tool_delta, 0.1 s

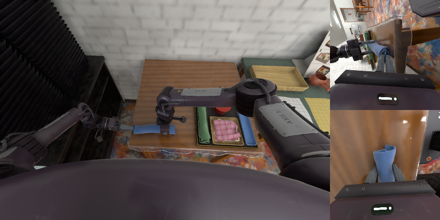R 3 710 282, 0 100 0, -5 0 -100, 43. L -194 705 281, 93 37 -5, -36 91 19, 4. Base. Head 3 60. Camera 1432, 0 87 50, 100 0 0

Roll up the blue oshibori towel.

R500500499500500500498 L500500500500500500501 B500500500
